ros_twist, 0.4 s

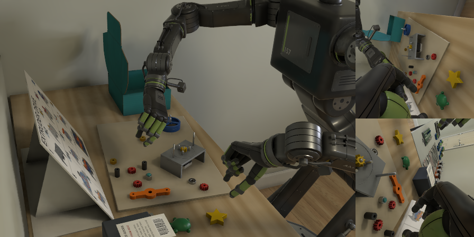R 573 24 921, 55 10 -83, -16 99 1, 20, tips 15 23 125, 15 71 125, 7 44 74, -10 40 66, -22 39 59. L 446 327 958, 53 -10 -84, 17 98 0, 25, tips 15 -19 124, 15 -74 125, 6 -44 75, -10 -40 66, -22 -39 60. Base. Camera 826 994 1529, -30 -83 -48, -95 32 5

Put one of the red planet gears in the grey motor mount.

right_twist: {linear: {x: 0.066, y: -0.001, z: -0.144}, angular: {x: 0.00, y: -0.06, z: 0.17}}
right_gripper: {position: 0.020}
right_thumb: {thumb_x: 0.000, thumb_y: 0.000, thumb_z: 0.000}
right_index: {index_x: 0.000, index_y: 0.000, index_z: 0.000}
right_middle: {middle_x: 0.000, middle_y: 0.000, middle_z: 0.000}
right_ring: {ring_x: 0.000, ring_y: 0.000, ring_z: 0.000}
right_little: {little_x: 0.000, little_y: 0.000, little_z: 0.000}
left_twist: {linear: {x: 0.000, y: 0.000, z: 0.000}, angular: {x: 0.00, y: 0.00, z: 0.00}}
left_gripper: {position: 0.025}
left_thumb: {thumb_x: 0.000, thumb_y: 0.000, thumb_z: 0.000}
left_index: {index_x: 0.000, index_y: 0.000, index_z: 0.000}
left_middle: {middle_x: 0.000, middle_y: 0.000, middle_z: 0.000}
left_ring: {ring_x: 0.000, ring_y: 0.000, ring_z: 0.000}
left_little: {little_x: 0.000, little_y: 0.000, little_z: 0.000}
cmd_vel: {linear: {x: 0.000, y: 0.000}, angular: {z: 0.000}}
